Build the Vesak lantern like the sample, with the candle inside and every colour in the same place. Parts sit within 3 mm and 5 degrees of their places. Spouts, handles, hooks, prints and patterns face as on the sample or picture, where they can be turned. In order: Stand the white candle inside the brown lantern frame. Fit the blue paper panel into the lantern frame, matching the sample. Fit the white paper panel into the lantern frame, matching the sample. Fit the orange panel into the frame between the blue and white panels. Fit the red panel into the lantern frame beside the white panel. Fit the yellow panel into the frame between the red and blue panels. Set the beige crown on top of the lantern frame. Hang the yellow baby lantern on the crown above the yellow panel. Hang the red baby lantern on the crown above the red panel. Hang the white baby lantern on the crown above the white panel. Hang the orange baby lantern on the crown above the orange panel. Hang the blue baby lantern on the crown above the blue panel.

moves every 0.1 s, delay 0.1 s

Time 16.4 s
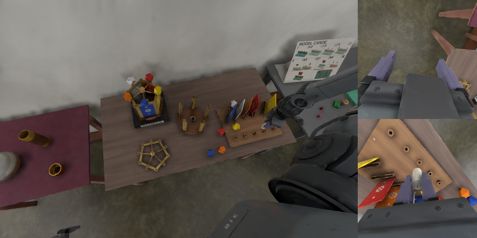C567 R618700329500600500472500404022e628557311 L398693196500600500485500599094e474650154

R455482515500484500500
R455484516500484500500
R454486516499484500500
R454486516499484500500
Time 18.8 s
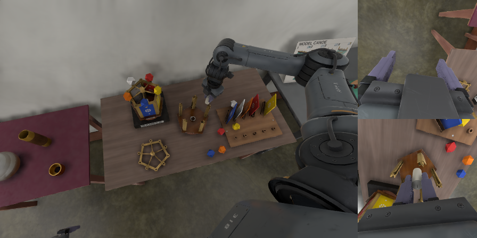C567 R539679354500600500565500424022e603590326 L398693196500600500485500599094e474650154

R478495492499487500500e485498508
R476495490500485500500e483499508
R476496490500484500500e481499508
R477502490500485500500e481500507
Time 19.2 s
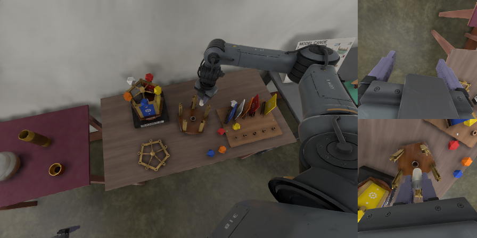C567 R529677350500600500580500440022e596589330 L398693196500600500485500599094e474650154

R480507492500487500500e482500506
R488510495500492500500e488500504
R495510498e494500502
R499507499
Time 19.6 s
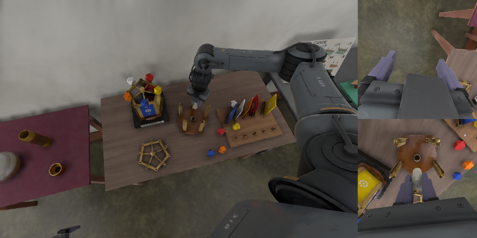C567 R524681348500600500587500451022e591590332 L398693196500600500485500599094e474651154

R500502500
hold
hold
R501506500
R500515501
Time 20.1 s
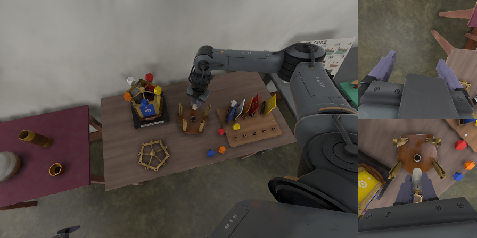C567 R523681348500600500587500450022e590590331 L398693196500600500485500599094e474650154

R500526500
R500535500
R500540500
R500541500
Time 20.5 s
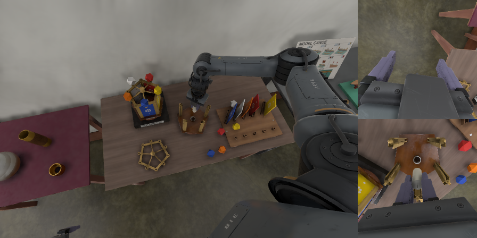C567 R524694348500600500587500450022e587596330 L398693196500600500485500599094e474650154

R500541500
R500539500
R500532500
R500524500
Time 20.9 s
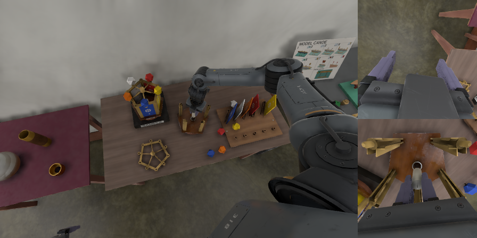C567 R524712348500600500587500450022e582604328 L398693196500600500485500599094e474650154

R500516500
R499511500
R500509500500499500500
R500509500
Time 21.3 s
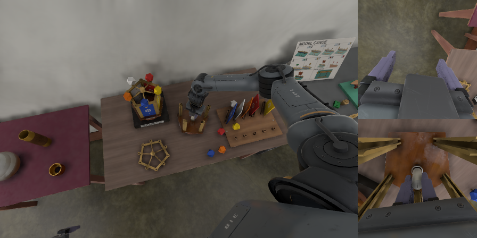C567 R523719348500600500587500451022e580607327 L398693196500600500485500599094e474650154

R500509500
R500509499
hold
R500502500
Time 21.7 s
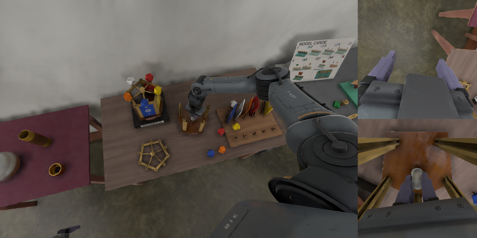C567 R524722348500600500587500451022e579608326 L398693196500600500485500599094e474650154

hold
hold
R500501500500500500514
hold
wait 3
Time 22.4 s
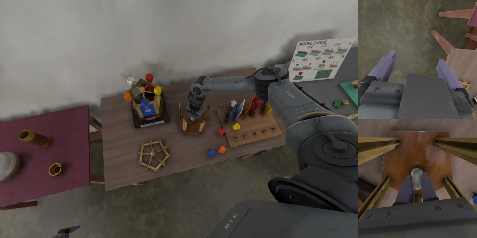C567 R524722348500600500587499451030e579608326 L398693196500600500485500599094e474650154

R500501500
hold
hold
R500496500
R500490500
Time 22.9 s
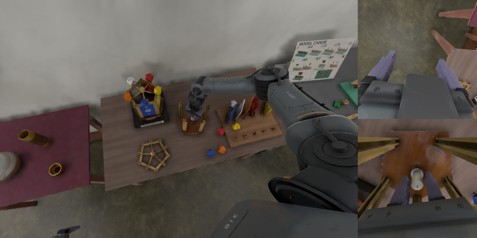C567 R524722348500600500587500451036e579608326 L398693196500600500485500599094e474650154

R500478501
R500465500
R500455500e515476508
R500450500
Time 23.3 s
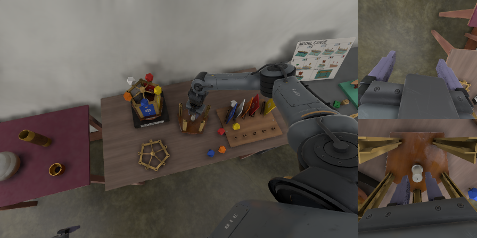C567 R524711348500600500587500451036e584601329 L398693196500600500485500599094e474650154

R504450500500500500491
R510452500
R524465501499499500500
R540484504499498500500
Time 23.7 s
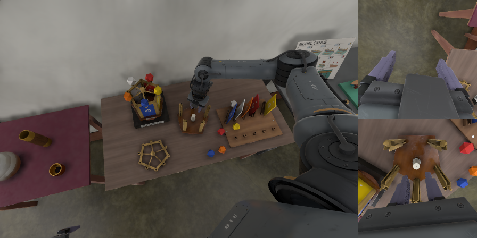C567 R527689348499600501587501451036e594591330 L398693196500600500485500599094e474650154

R550499504500498500500
R553506503500498500500
R552508503500497500500
R552508504500497500500
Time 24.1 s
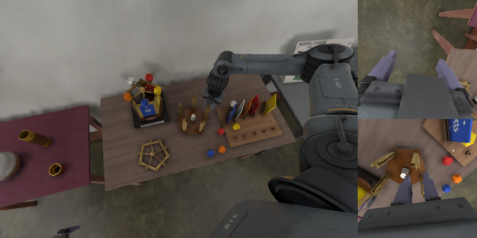C567 R548689350500600500589500454027e610583324 L398693196500600500485500599094e474650154

R552507505500498500500
R552507504500498500500
R550509504500498500500
R546513504500498500500
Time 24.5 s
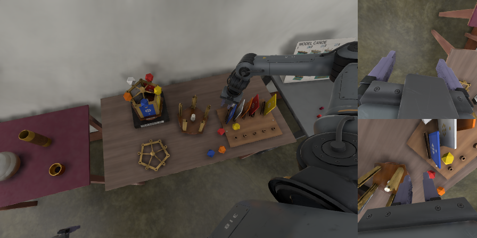C567 R571692352500600500591500458027e620576319 L398693196500600500485500599094e474650154

R534515503500498500500
R518514501
R507511500
hold
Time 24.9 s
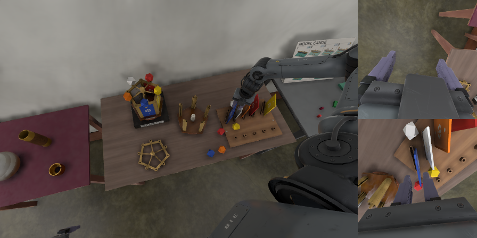C567 R584698353500600500591500460027e622575317 L398693196500600500485500599094e474650154

hold
hold
hold
R499506501
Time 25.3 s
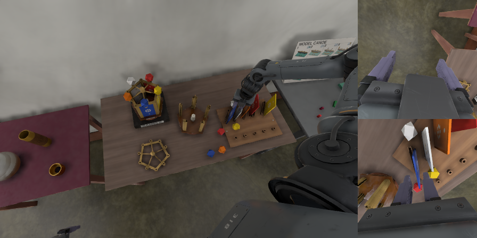C567 R584699353500600500591500459027e622575317 L398693196500600500485500599094e474650154

R499513501
R499519500
R500521500
R500519500500501500500
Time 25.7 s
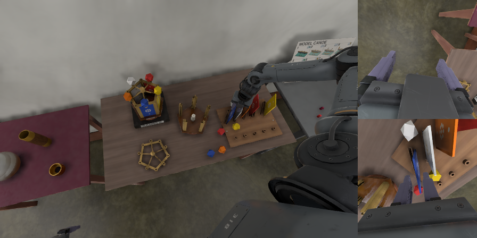C567 R583706353500600500591500460027e619580319 L398693196500600500485500599094e474650154

R500515500
R500508500
hold
R500500500
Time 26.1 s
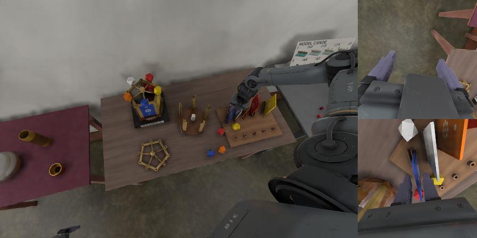C567 R584710353500600500591500459027e617583319 L398693196500600500485500599094e474650154

R500500500500500500473
hold
hold
hold
hold
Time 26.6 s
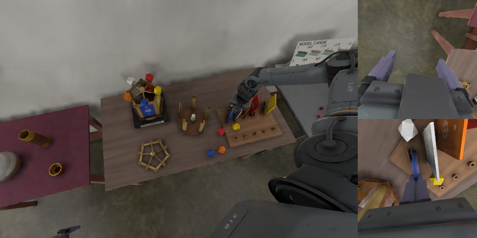C567 R583710353500600500591500459003e617583319 L398693196500600500485500599094e474650154

hold
R500498500
R500494500
R500488500
R501481500
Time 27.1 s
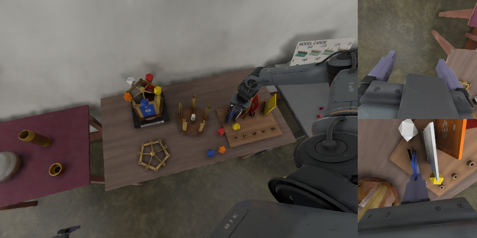C567 R583709353500600500591500459003e618581319 L398693196500600500485500599094e474650154

R500481500
R500486500
R499492500
R500496500
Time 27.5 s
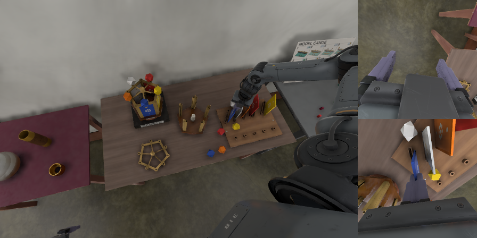C567 R583702353500600500591500459003e621577318 L398693196500600500485500599094e474650154

hold
hold
hold
R500493500
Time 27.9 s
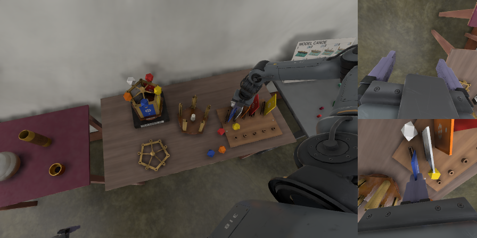C567 R584701353500600500591500459003e621577318 L398693196500600500485500599094e474650154

R499484500
R497471501
R494460501500501500500
R489453502500503500500
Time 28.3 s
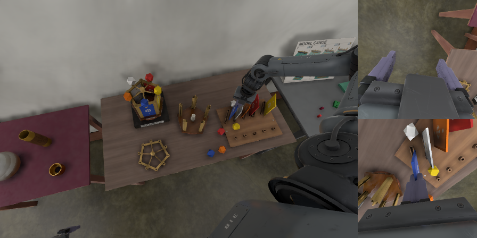C567 R582689353500600501591500458003e624571316 L398693196500600500485500599094e474650154

R483452502499504500500
R475455503499506500500
R468459505500508500500
R460467506500510500500
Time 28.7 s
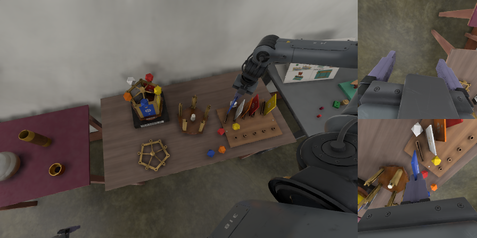C567 R572669355500600501587501450003e625567315 L398693196500600500485500599094e474650154

R454476507499511499500
R449484508499512499500
R447490508500512500500e464519524
R448495507500512500500e460510524
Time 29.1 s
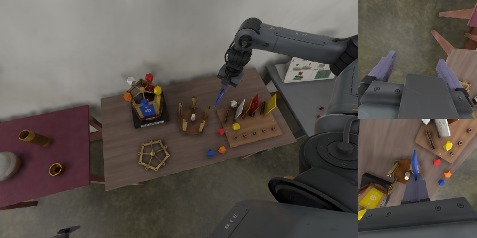C567 R550661358500600500576500435003e612576324 L398693196499600500485500599094e474651154

R447496508500513500500e457502523
R447497508500513500500e454500521
R448498508501512500500e452496519
R451503507501512500500e454494515
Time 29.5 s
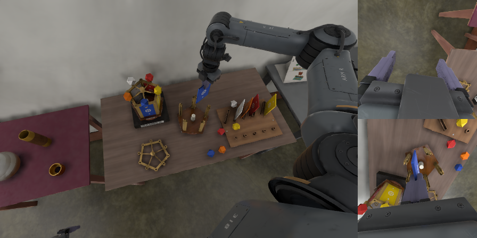C567 R527659361500600500563500422003e592576334 L398693196500600500485500599094e474650154

R456506507500511500500e457491511
R471509504500507500500e469492507
R487510502e484497503
R497507501500501500500e496499500
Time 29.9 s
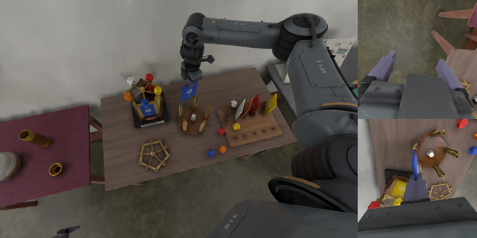C567 R514663363501600500554500416003e578573337 L398693196500600500485500599094e474650154

Re499499500
R500500500
hold
hold
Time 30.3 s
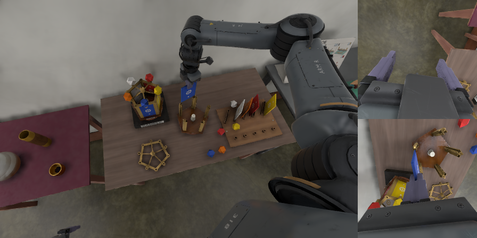C567 R514664363501600500553500415003e578573337 L398693196500600500485500599094e474650154

hold
R500503500
R500507500e499498500
R500509500e497496501
R500509500e498498500
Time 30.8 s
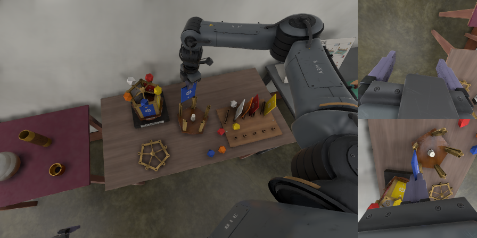C567 R514666363501600500553500415003e577573337 L398693196500600500485500599094e474651154

R500508500
R500507500
R500504500
hold
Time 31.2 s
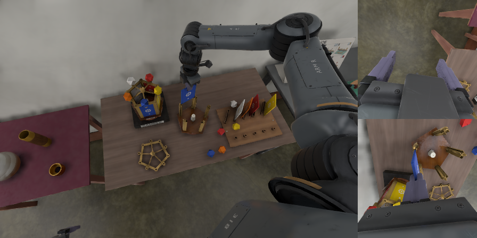C567 R514669363501600500553500415003e576573337 L398693196500600500485500599094e474650154

hold
R500502501
R500504501
R500504500
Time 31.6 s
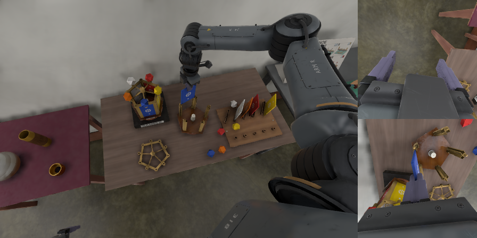C567 R514670364501600500553500415003e576574337 L398693196500600500485500599094e474650154

R500503500
R500502500
hold
hold
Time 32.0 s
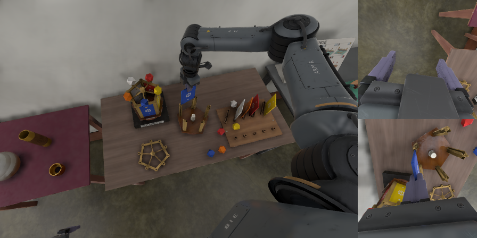C567 R514671363501600500553500415003e576574337 L398693196500600500485500599094e474650154

R500507500
R500515500
R500525500
R500533500
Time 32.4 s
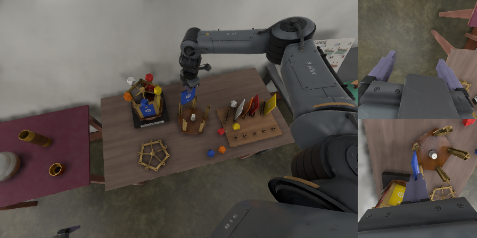C567 R514677364501600500553499415003e574577337 L398693196500600500485500599094e474650154

R500537500
R500538500
R500537500
R500535500
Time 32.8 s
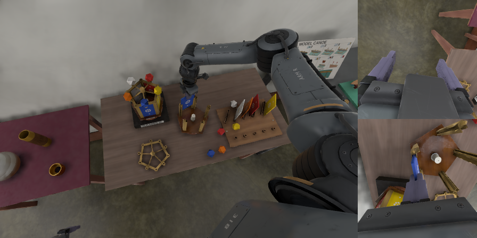C567 R514694364501600500553499415003e569585336 L398693196500600500485500599094e474650154

R500528500
R500520500
R500513501
R500509500e496502499
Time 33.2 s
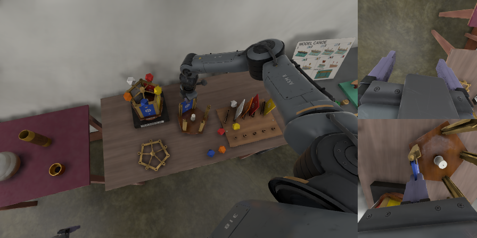C567 R514704364501600500553499415003e566591335 L398693196500600500485500599094e474650154

Re498499500
R499503500
R499503500501500500500
hold
hold
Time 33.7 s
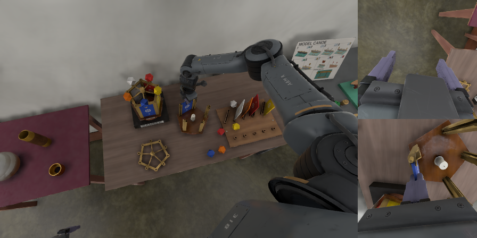C567 R514704364500600500553500415003e565590335 L398693196500600500485500599094e474650154

R499503500501500500523
hold
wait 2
R500502500
hold
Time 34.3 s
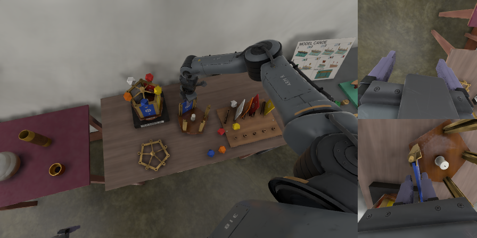C567 R514705364500600500553500415026e565591335 L398693196500600500485500599094e474650154

R501498500
R500494500
R500487500
R500474500
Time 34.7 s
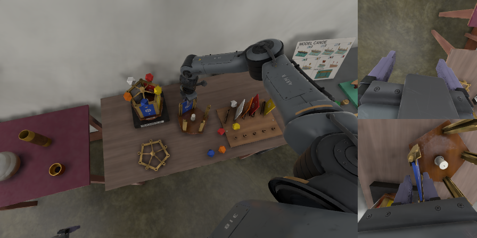C567 R514702364500600501553500415026e567589335 L398693196500600500485500599094e474650154

R502464500500499500495
R516465500500496500500
R531473499499493500500
R543487497499491500500
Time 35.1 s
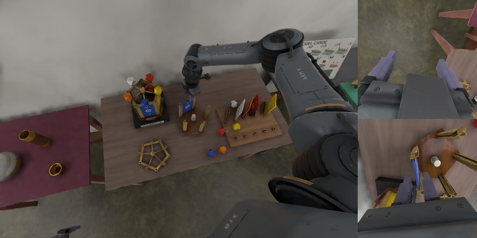C567 R521688363500600501558500418021e578581336 L398693196500600500485500599094e474650154

R547499497500490500500
R550505497500489500500
R550505498500489500500
R550505498500489500500e534490489
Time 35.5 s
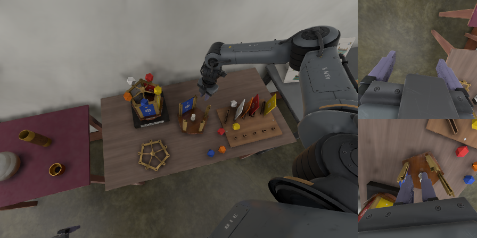C567 R542688362500600501570501429021e596578332 L398693196500600500485500599094e474650154

R550506497499489500500e531491488
R549505498499489500500e533495484
R550505498500489500500e532496483
R550506497500489500500e529495483
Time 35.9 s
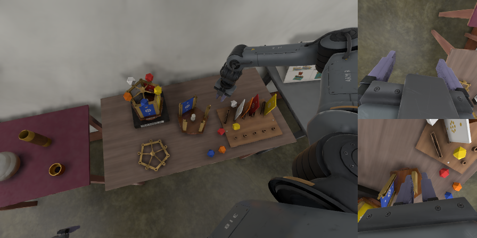C567 R564691362500600500581500442021e610575326 L398693196500600500485500599094e474651154

R550505497500489500500
R549505498500489500500
R549506498500489500500
R545509498500490500500
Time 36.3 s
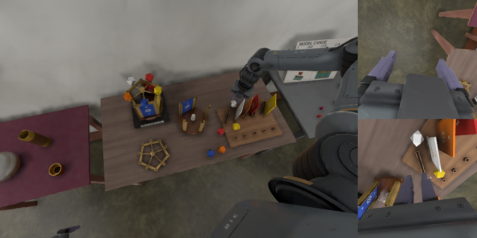C567 R586693360500600500590500457021e621573318 L398693196500600500485500599094e474650154

R537512499500491500500
R523514499500494500500
R511512499
R503507500
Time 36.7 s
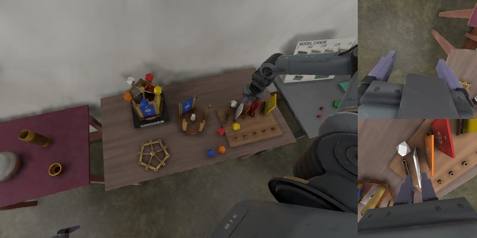C567 R597698360500600500594500465021e623573317 L398693196500600500485500599094e474650154

hold
hold
hold
R498506500
R496513499
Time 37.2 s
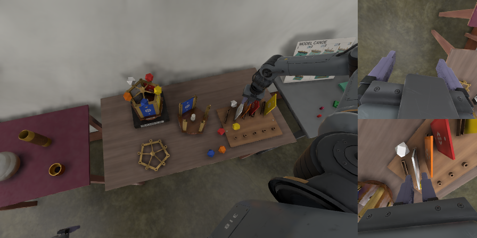C567 R597699360500600500594500465021e622574317 L398693196500600500485500599094e474650154

R497518498
R499521499
R500519500
R499515500
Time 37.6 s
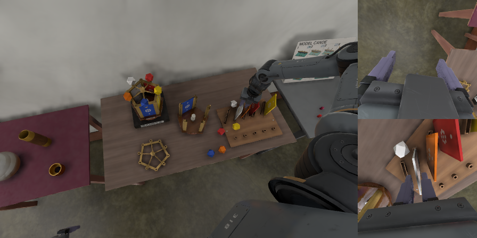C567 R596707359500600500594500465021e617577321 L398693196500600500485500599094e474650154

R500508500
hold
R501500500
R501500500501500500479
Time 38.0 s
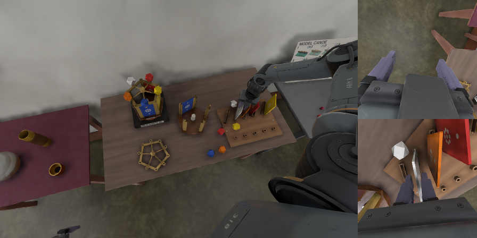C567 R596710360500600500594500465021e616579322 L398693196500600500485500599094e474650154

R500500500
hold
hold
hold
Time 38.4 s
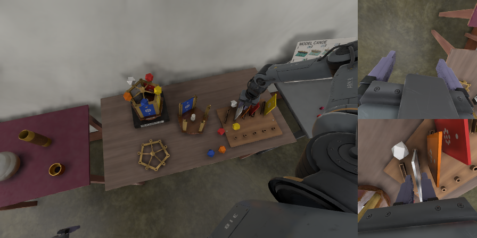C567 R596710360500600501594500465009e616578321 L398693196500600500485500599094e474650154

hold
R500499500
R500496500
R500491500
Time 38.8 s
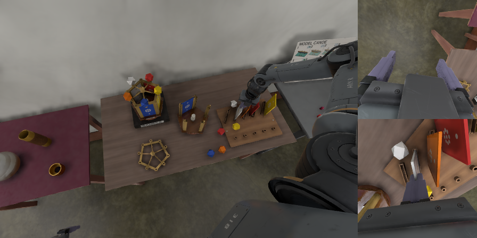C567 R596710360500600501594500465003e617578321 L398693196500600500485500599094e474650154

R500484500
R499480500
R500483500
R500489500
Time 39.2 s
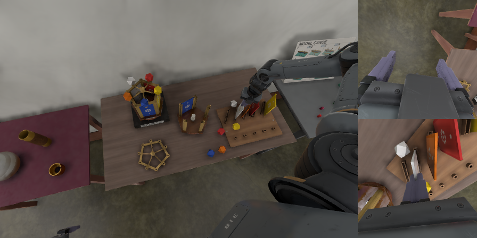C567 R596702360500600501594500465003e621574318 L398693196500600500485500599094e474650154

R500495500
R500498500
hold
hold
R499495500
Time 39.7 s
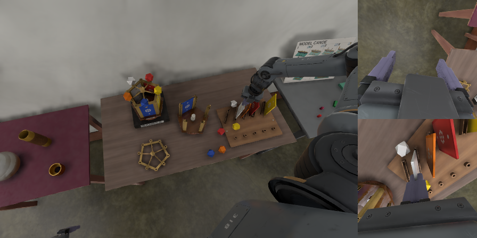C567 R596701359500600501594500465003e622574318 L398693196500600500485500599094e474650154

R498488500
R492478497
R484470495
R473469492
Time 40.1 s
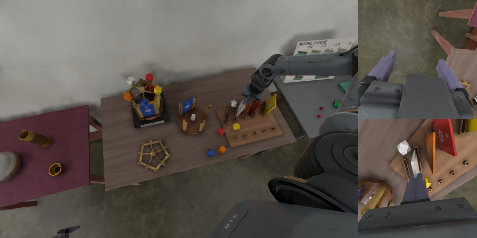C567 R594694359500600501594500465003e626571314 L398693196500600500485500599094e474650154

R465472489499501500500
R461474487
R460475487
R460476487
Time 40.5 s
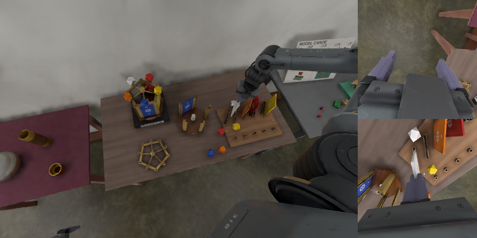C567 R579681354500600501593500464003e625570315 L398693196500600500485500599094e474650154

R460476487500500500500
R459476487500501500500
R459476488
R460476488e480499517
